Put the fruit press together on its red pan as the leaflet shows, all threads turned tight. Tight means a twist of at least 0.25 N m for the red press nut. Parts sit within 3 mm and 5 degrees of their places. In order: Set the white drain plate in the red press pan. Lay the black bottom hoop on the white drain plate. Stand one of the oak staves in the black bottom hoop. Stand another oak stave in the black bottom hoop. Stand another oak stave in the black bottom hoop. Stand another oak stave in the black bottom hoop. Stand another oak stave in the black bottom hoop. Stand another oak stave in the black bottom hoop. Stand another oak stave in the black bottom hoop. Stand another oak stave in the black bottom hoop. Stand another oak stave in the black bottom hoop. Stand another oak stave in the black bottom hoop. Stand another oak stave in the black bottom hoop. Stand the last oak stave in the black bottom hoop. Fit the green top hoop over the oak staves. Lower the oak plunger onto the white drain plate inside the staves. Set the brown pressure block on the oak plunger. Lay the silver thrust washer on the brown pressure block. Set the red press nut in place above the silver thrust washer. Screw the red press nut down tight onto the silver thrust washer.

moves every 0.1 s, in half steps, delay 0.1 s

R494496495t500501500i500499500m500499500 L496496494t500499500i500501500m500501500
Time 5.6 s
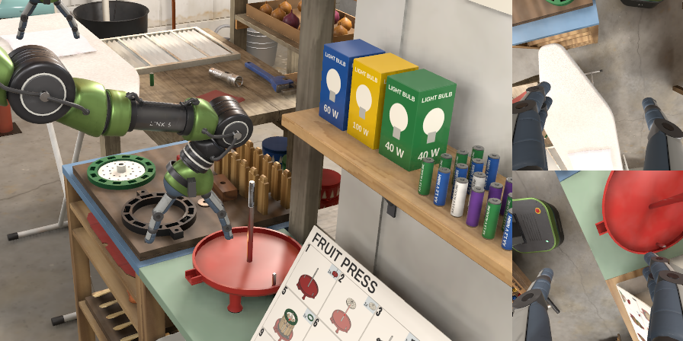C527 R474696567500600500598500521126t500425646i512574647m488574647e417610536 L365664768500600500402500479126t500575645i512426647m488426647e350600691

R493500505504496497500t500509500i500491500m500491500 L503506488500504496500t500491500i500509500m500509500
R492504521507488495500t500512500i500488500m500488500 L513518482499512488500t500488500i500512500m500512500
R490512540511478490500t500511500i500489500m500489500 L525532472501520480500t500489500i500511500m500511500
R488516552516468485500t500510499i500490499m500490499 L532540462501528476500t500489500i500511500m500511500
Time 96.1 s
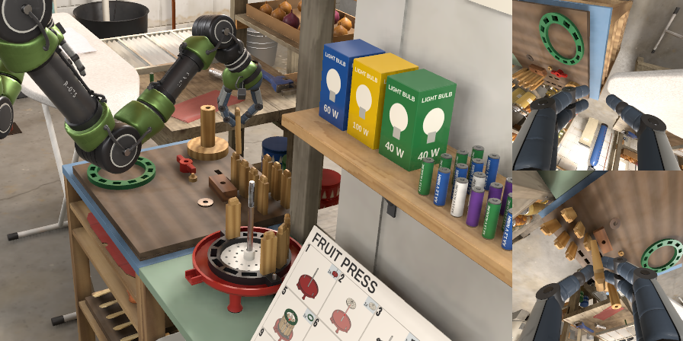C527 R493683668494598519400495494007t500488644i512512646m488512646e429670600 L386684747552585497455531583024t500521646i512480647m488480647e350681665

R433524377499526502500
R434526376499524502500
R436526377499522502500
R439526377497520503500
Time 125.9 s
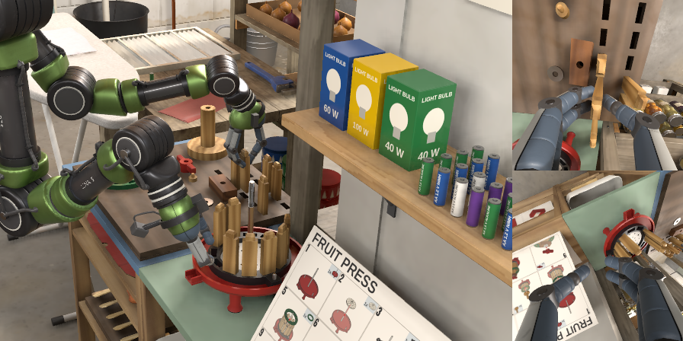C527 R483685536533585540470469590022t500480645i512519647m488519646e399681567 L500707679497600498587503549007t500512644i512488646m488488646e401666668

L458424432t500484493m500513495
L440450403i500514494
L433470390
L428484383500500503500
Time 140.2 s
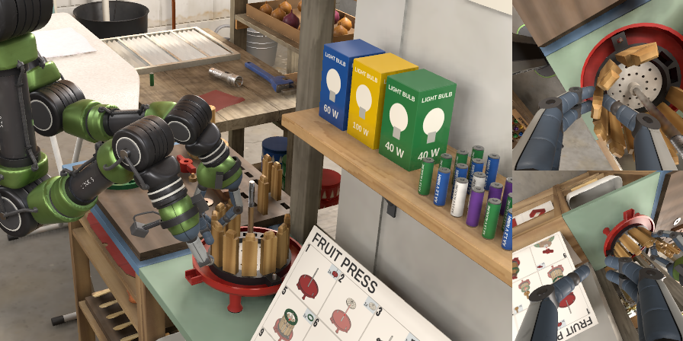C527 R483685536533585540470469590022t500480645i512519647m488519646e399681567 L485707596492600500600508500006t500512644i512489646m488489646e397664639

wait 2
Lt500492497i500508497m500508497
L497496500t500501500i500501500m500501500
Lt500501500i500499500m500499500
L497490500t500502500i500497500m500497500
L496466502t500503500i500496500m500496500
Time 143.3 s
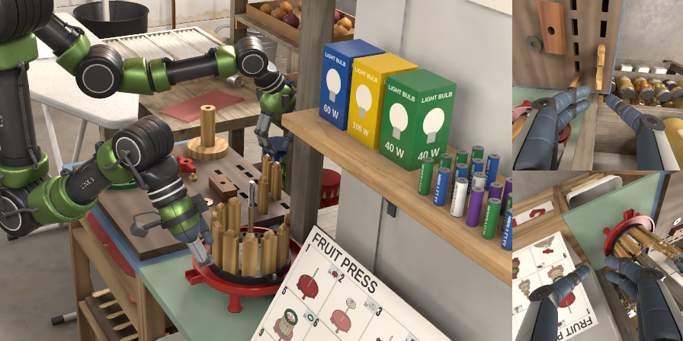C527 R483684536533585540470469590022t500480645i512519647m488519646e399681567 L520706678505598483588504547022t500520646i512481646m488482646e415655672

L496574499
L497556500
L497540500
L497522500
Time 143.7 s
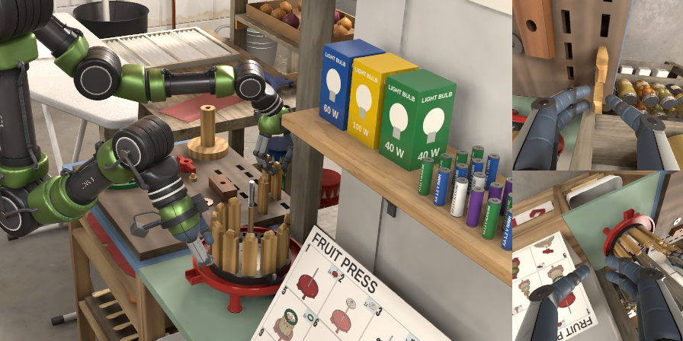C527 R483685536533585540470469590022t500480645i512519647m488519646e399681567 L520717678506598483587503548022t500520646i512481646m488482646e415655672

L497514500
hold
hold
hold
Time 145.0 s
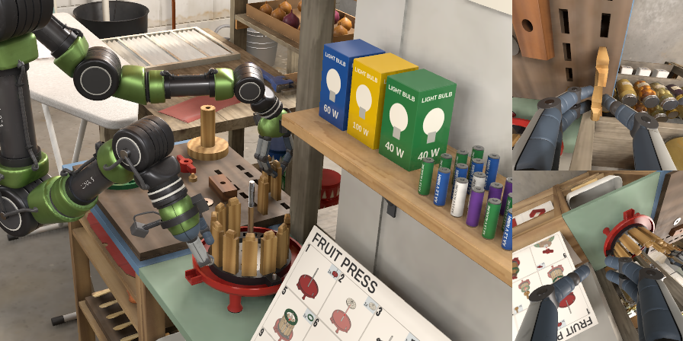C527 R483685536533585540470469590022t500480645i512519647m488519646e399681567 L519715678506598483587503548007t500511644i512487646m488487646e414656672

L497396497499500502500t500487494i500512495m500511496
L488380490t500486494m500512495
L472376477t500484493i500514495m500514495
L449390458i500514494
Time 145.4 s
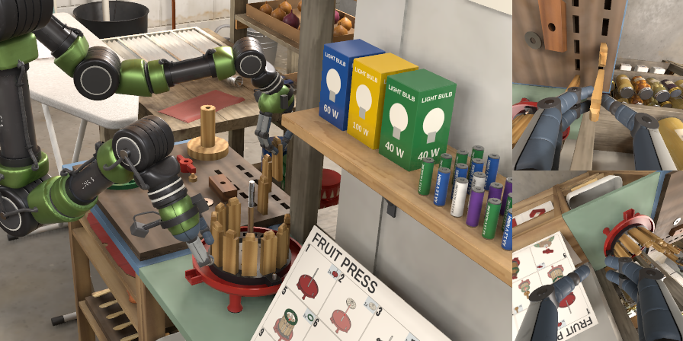C527 R483685536533585540470469590022t500480645i512519647m488519646e399681567 L518696676506598483587503548007t500511644i512488646m488487646e414656671

L430408440500500503500
L420430421
L421446404497500503500t500485494i500513495m500512495
L441466389497500503500t500486494i500512495
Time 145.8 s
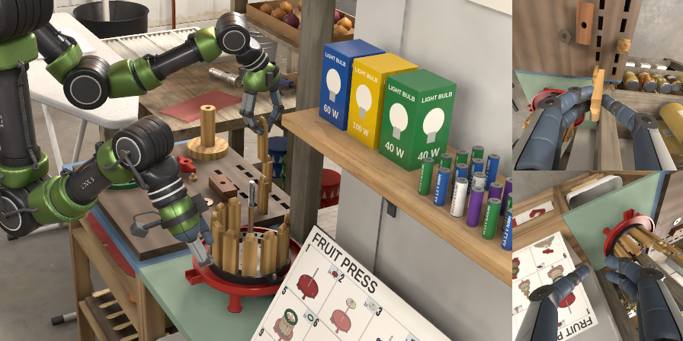C527 R483684536533585540470469590022t500480645i512519647m488519646e399681567 L506683664505598483587504549007t500511644i512488646m488488646e408661666

L467484377
L496502370t500487494i500511495m500511495
L517516369t500488495i500511496m500510496
L533524372497502503500
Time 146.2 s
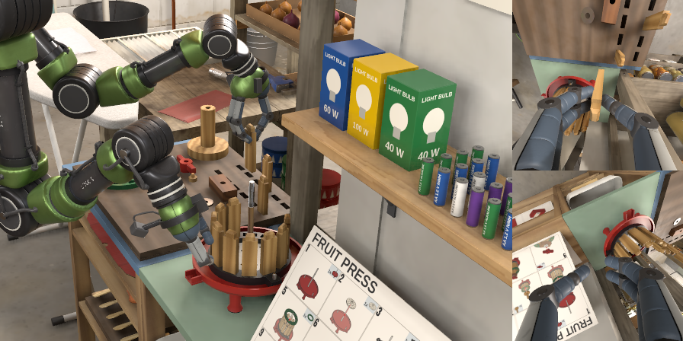C527 R483685536533585540470469590022t500480645i512519647m488519646e399681567 L504682643504598482587505548007t500511645i512488646m488488646e408661657

L545530376i500510496
L551532379
L553534383
L550536386
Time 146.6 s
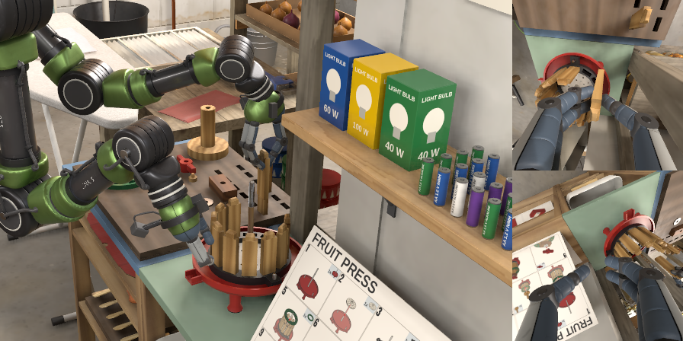C527 R483685536533585540471469590022t500480645i512519647m488519646e399681567 L512688621502598481588507548007t500511645i512488646m488488646e415652647

L547538396t500489495
L534544421498500499500
L521548453t500489496
L508546481
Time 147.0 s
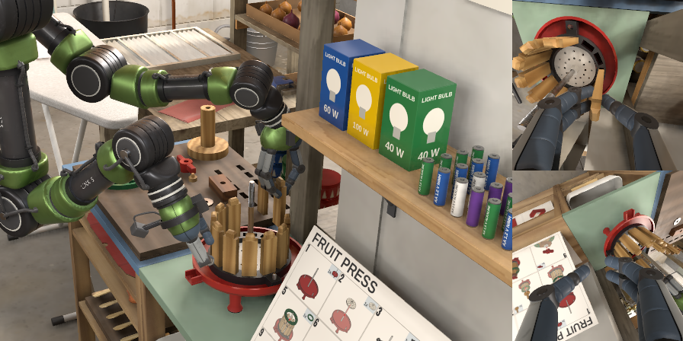C527 R483685536533585540471469590022t500480645i512519647m488519646e399681567 L519695606502598481588507548007t500512645i512488646m488488646e422642639

L501536496
L497522500
L497512500500500500500
L497506500t500490496i500509497m500509497
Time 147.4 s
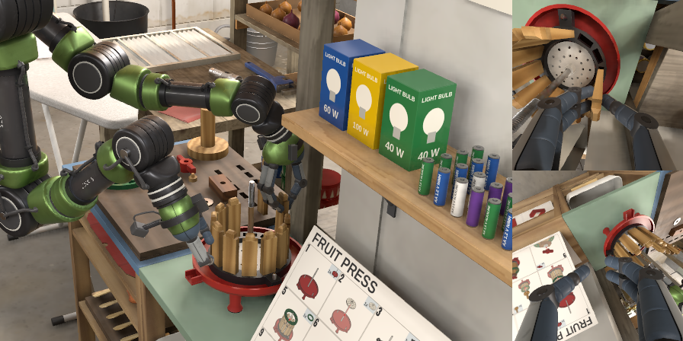C527 R483684536533585540470469590022t500480645i512519647m488519646e399681567 L520700606502598481588507548007t500512645i512488646m488488646e422641639

Lm500508497
hold
Lt500491496
Li500508497
Lt500492497
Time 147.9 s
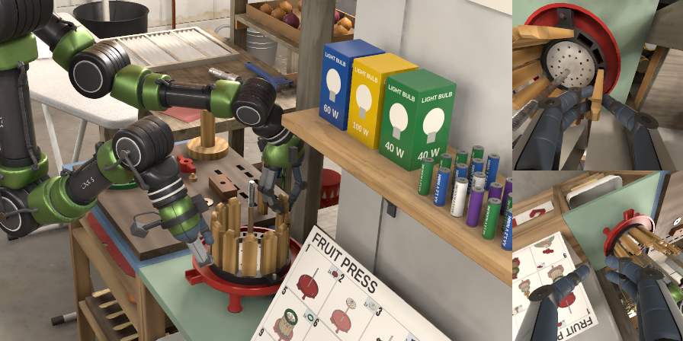C527 R483684536533585540470469590022t500480645i512519647m488519646e399681567 L520701605502598481588507548007t500512645i512488646m488488646e422641639

hold
hold
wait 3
L496504502500500497500
L495510503500498497500
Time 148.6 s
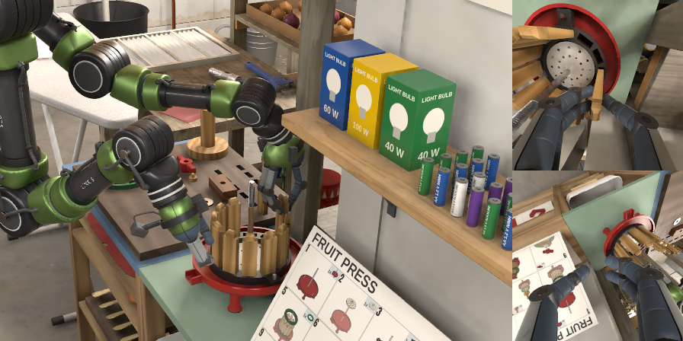C527 R483685536533585540470469590022t500480645i512519647m488519646e399681567 L520701605502598481588507548008t500512645i512488646m488488646e422641639

L493518502
L496520502
L496524502
L497524500
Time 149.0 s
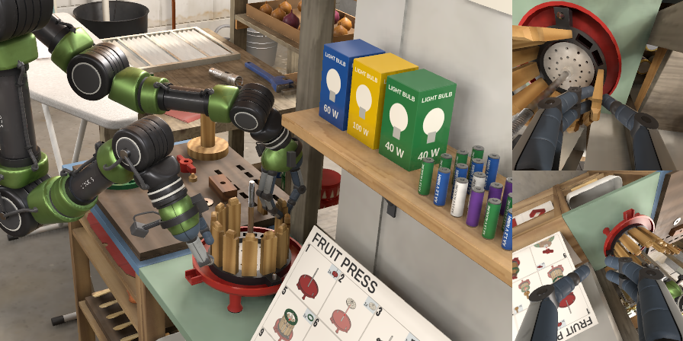C527 R483684536533585540470469590022t500480645i512519647m488519646e399681567 L520705606503598481587507548008t500512645i512488646m488488646e422642639

L496518502
L497512500
hold
hold
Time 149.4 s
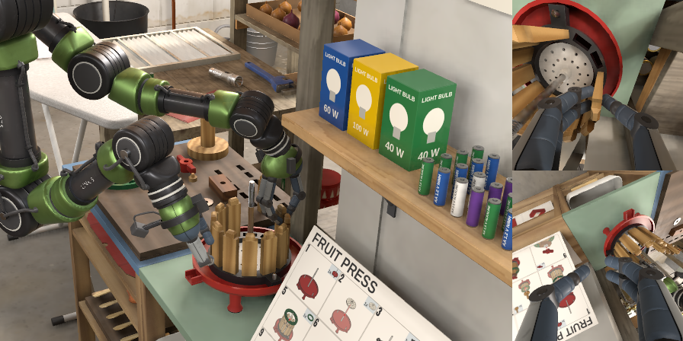C527 R483685536533585540470469590022t500480645i512519647m488519646e399681567 L520708606503598481587507548008t500512645i512488646m488488646e422641639

hold
L496496502t500494498i500506498m500506498
Lt500498499i500502499m500502499
L496494502t500501500i500499500m500499500
L496490502t500502500i500498500m500498500
L497466500t500503500i500497500m500497500
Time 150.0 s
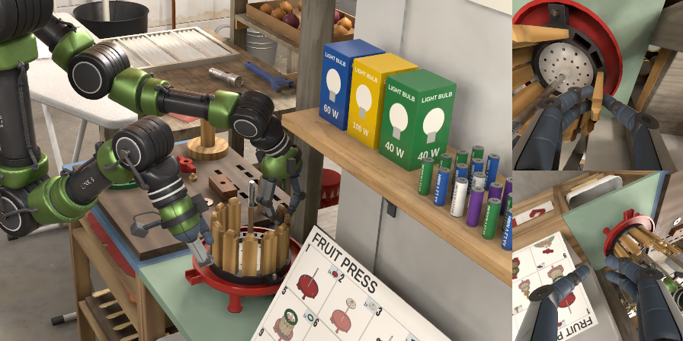C527 R483685536533585540470469590022t500480645i512519647m488519646e399681567 L520707606503598481587507548010t500514645i512486647m488486646e422642639

L497436500t500504500i500496500m500496500
L497402503t500505500i500496500m500496500
L492384509i500497500
L481388536501500498500i500498500
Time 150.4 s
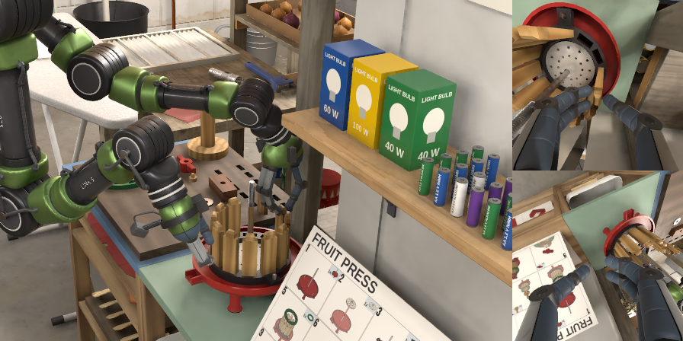C527 R483685536533585540470469590022t500480645i512519647m488519646e399681567 L520696606503598481587506548019t500518645i512483647m488482646e421643639

L467406569m500499500
L453434598t500501500
L446452616
L443464622
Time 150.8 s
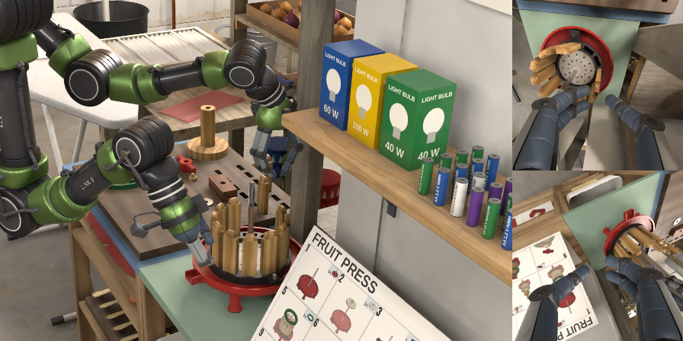C527 R483685536533585541470469590022t500480645i512519647m488519646e399681567 L514681617504598481587505549022t500520645i512481647m488481646e416651646

L445470626
L451476628
L460484630
L473492633503500500500
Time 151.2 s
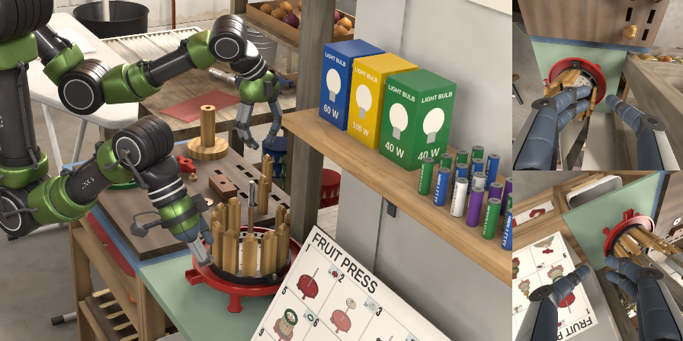C527 R483684536533585540470469590022t500480645i512519647m488519646e399681567 L506676638504598481587505549022t500520645i512481647m488481646e411658656

L486502633
L501514633
L518524632
L531536626
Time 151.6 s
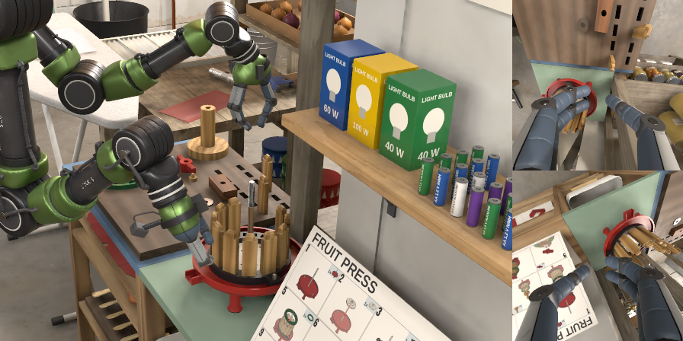C527 R483684536533585540470469590022t500480645i512519647m488519646e399681567 L504677661504598482587505548022t500520645i512481647m488481646e409660666

L540544621501500498500
L540560608
L534578593
L525602564
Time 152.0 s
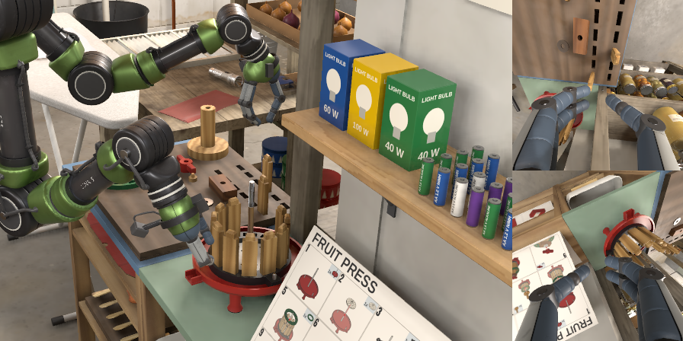C527 R483685536533585540470469590022t500480645i512519647m488519646e399681567 L511686681504598483587505548022t500520646i512481647m488481646e412657674

L512616539
L503614515
L497600503
L497584500
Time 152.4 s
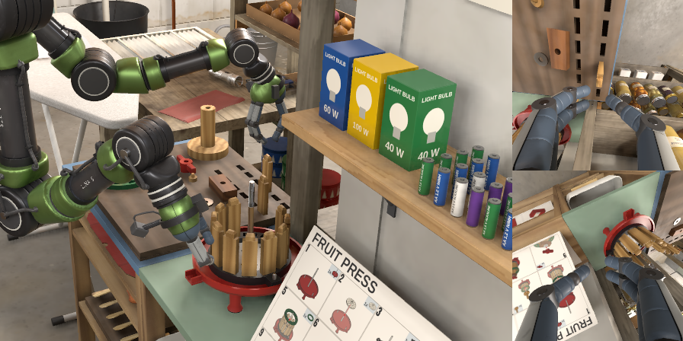C527 R483684536533585540470469590022t500480645i512519647m488519646e399681567 L514704688504598483587505548022t500520646i512481647m488481646e411658676

L496572499
L496556499
L497538500
L497522500501500498500
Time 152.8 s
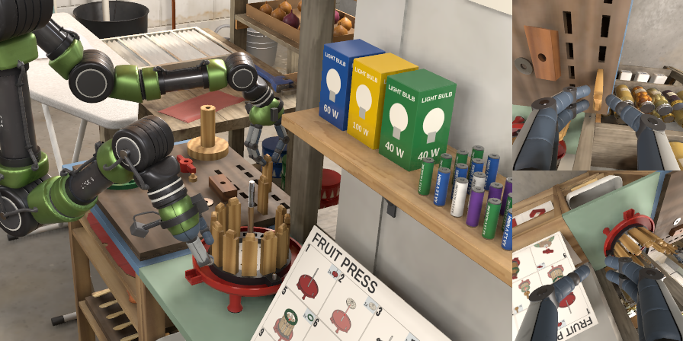C527 R483685536533585540470469590022t500480645i512519647m488519646e399681567 L514717688505598483587504548022t500520646i512481647m488481646e410659676

L497512500
hold
hold
hold
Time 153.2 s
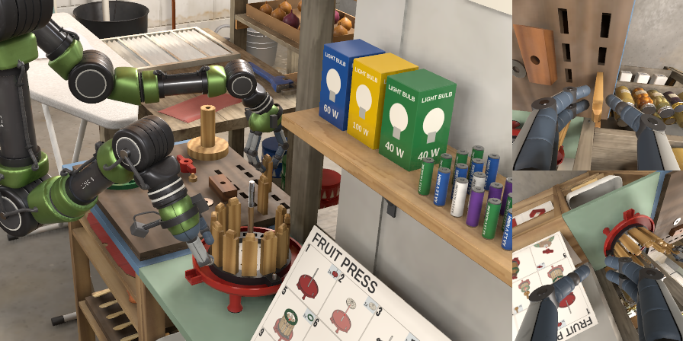C527 R483684536533585540470469590022t500480645i512519647m488519646e399681567 L514719688505598483587504548022t500520646i512481647m488481646e410659675

Lt500496500i500504500m500504500
Lt500495500i500505500
L497496500t500495500i500505500m500505500
L497494500t500495500i500505500m500505500
Lt500497499i500503499m500502499
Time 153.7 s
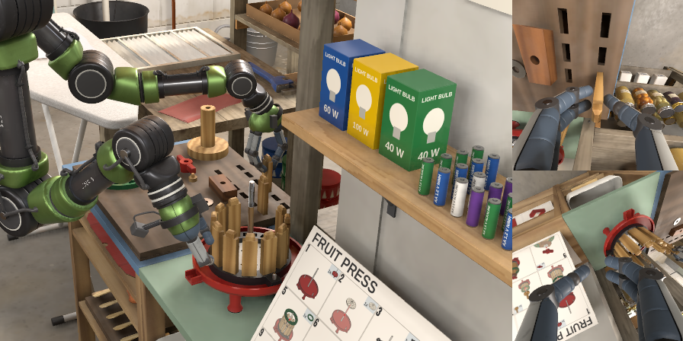C527 R483684536533585540470469590022t500480645i512519647m488519646e399681567 L514719688505598483587504548013t500515646i512486647m488485646e410659675

L497490500t500488495i500510496m500509497
L497472500t500483492i500513494m500512495
L497448500500498500500m500513495
L493420496500492500500t500484493i500513495
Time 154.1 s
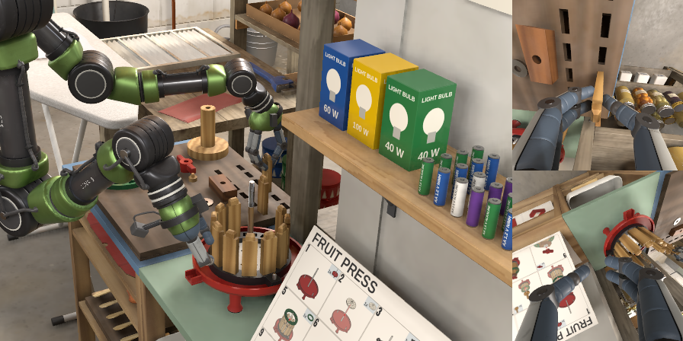C527 R483685536533585540470469590022t500480645i512519647m488519646e399681567 L514716688505598483587504549007t500512644i512488646m488488646e410659675

L483404489500486500500m500513495
L455416463499482502500
L427442435499480502500
L409472412499478502500
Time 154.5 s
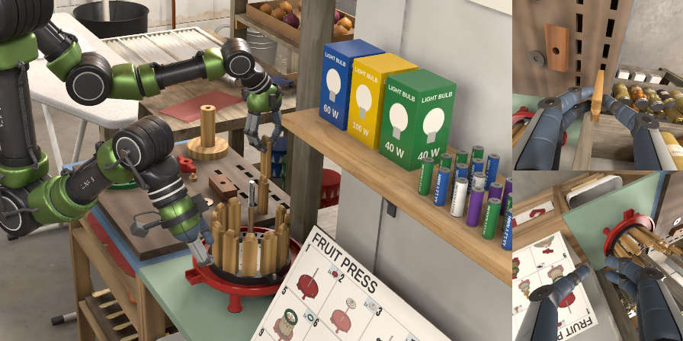C527 R483685536533585540470469590022t500480645i512519647m488519646e399681567 L510702684506598484583504555007t500512644i512488646m488488646e405663672

L409488399499476502500
L430494387497476503500t500486494
L458494375497476503500
L490488367497478503500
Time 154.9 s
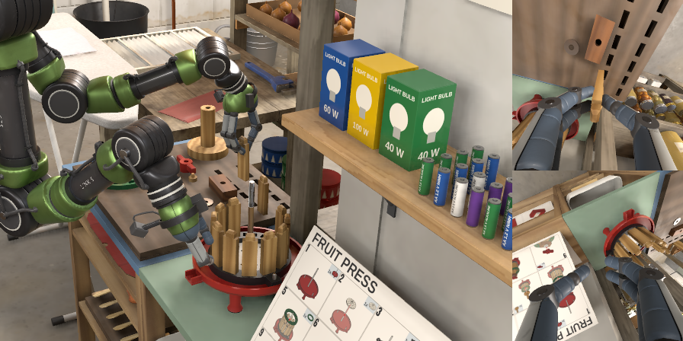C527 R483684536533585540470469590022t500480645i512519647m488519646e399681567 L496699667508598484575505566007t500512644i512488646m488488646e396669664

L513486365499480502500
L531482368499482502500
L542482371499482502500
L548478373499482502500t500487494i500512495m500511495
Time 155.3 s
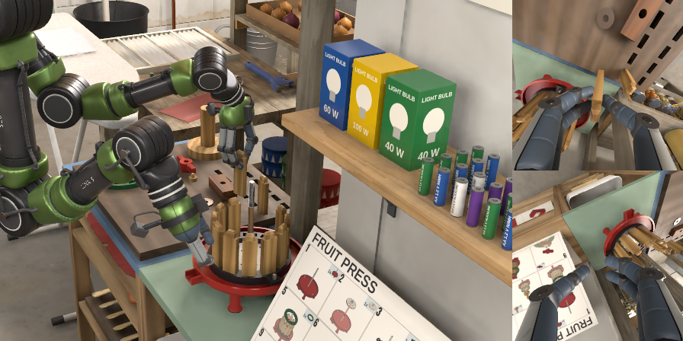C527 R483685536533585540471469590022t500480645i512519647m488519646e399681567 L499697644509598484566506575007t500512644i512488646m488488646e402665655

L551478376499482502500
L552480377497484500500
L550486383497484500500
L538504410497486500500
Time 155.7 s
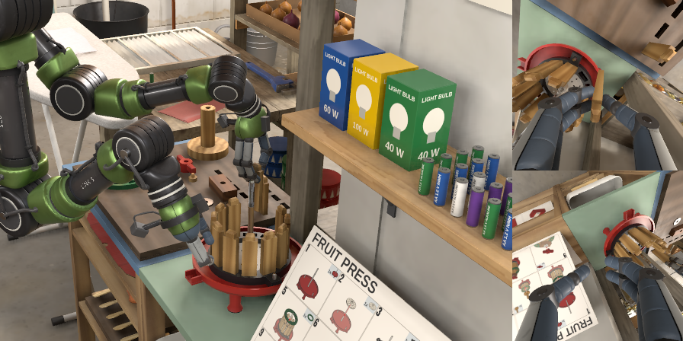C527 R483685536533585540471469590022t500480645i512519647m488519646e399681567 L508694623510598485558507581007t500512644i512488646m488488646e413653643

L524522442499488502500
L509532474500492500500
L501530493
L497520500
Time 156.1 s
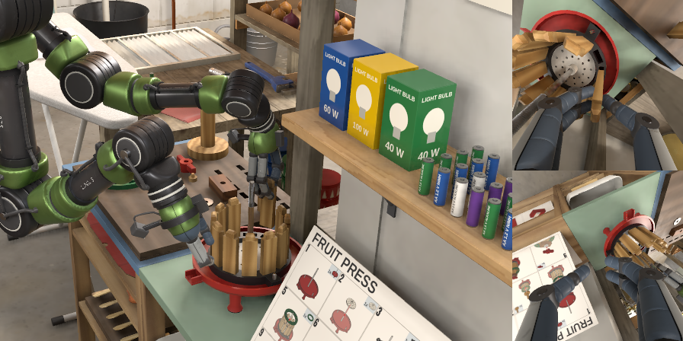C527 R483685536533585540470469590022t500480645i512519647m488519646e399681567 L513698612510598485552508585007t500512644i512488646m488488646e418647639

L496514502
hold
hold
hold
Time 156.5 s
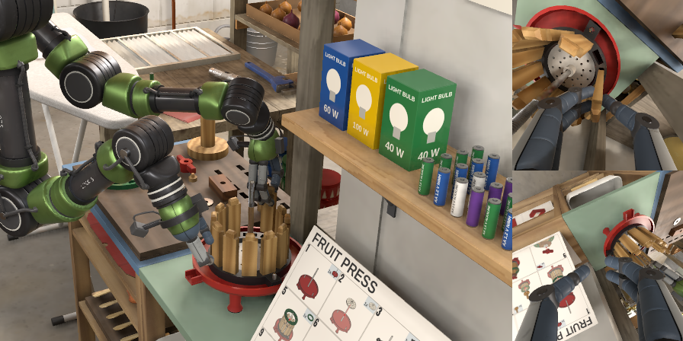C527 R483685536533585540470469590022t500480645i512519647m488519646e399681567 L513700613510598485552508585007t500512644i512488646m488488646e417647639

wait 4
L497498500
hold
hold
L497508500498498499500t500486494i500513495m500512495
L496516502500496497500
L496524502
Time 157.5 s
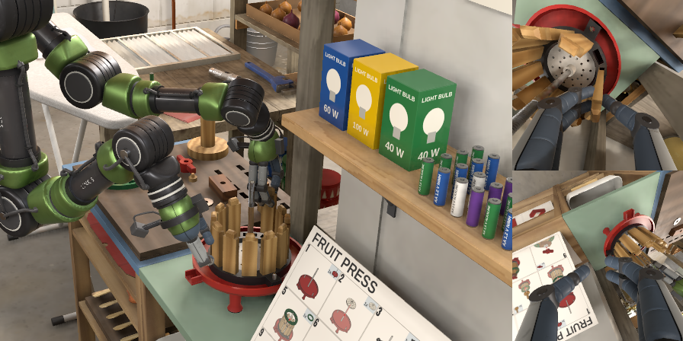C527 R483685536533585540470469590022t500480645i512519647m488519646e399681567 L513702612511598485551508585007t500512644i512488646m488488646e417647639

L496522502
L497524500
L497524500
L496520502
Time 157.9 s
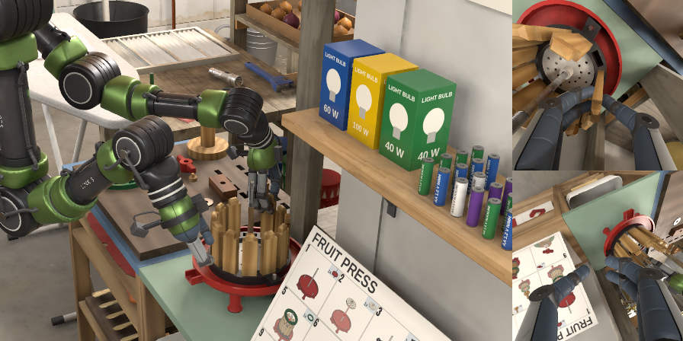C527 R483685536533585540470469590022t500480645i512519647m488519646e399681567 L513706612511598485551507586007t500512644i512488646m488488646e417647639

L499510502
L497504503
hold
Lt500487494i500512495
hold
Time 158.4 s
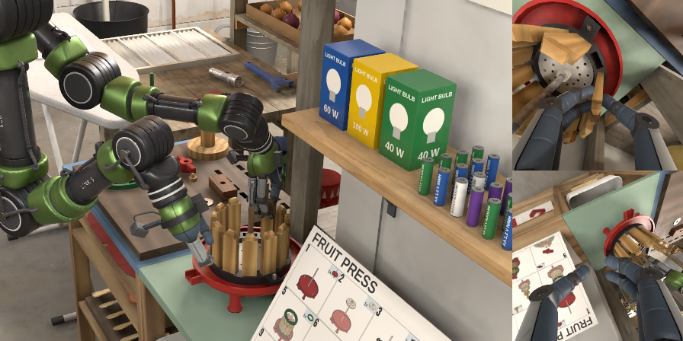C527 R483685536533585540470469590022t500480645i512519647m488519646e399681567 L513708613512598485551507586007t500512644i512488646m488488646e417647639

hold
L497498500t500494498i500506498m500506498
L497496500t500499500i500501500m500501500
Lt500501500i500498500m500498500
L497490500t500502500i500497500m500497500
L497468500t500503500i500496500m500496500
L497438500t500504500
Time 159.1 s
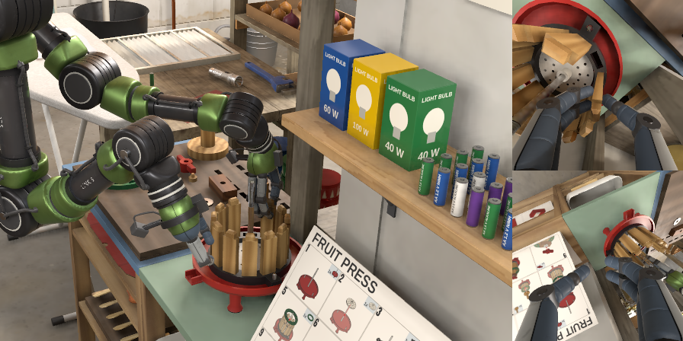C527 R483685536533585540470469590022t500480645i512519647m488519646e399681567 L513706613512598485551507586013t500515645i512485646m488485646e417647639

L496406502497504497500i500497500
L495388506495510493500t500503500i500497500m500498500
L491388529492518491500t500502500
L488402558490524487500t500502500
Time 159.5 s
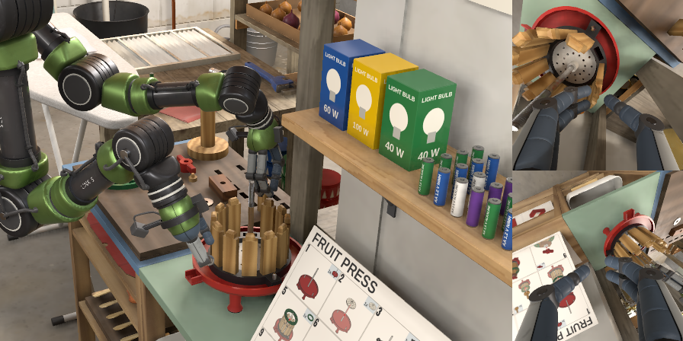C527 R483685536533585540470469590022t500480645i512519647m488519646e399681567 L512690613514597482555508583020t500519645i512482647m488482646e416649640

L485428594490526487500m500499500
L481454617490526487500
L481480630489524488500
L485498631489524488500
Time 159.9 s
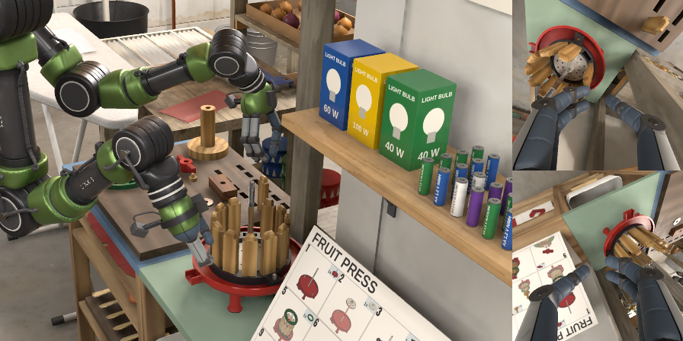C527 R483684536533585540470469590022t500480645i512519647m488519646e399681567 L510680631518595474567508573022t500520645i512481647m488481646e410658652

L492520629489524488500
L499538624490524487500
L502564613490524487500
L504584596489526485500
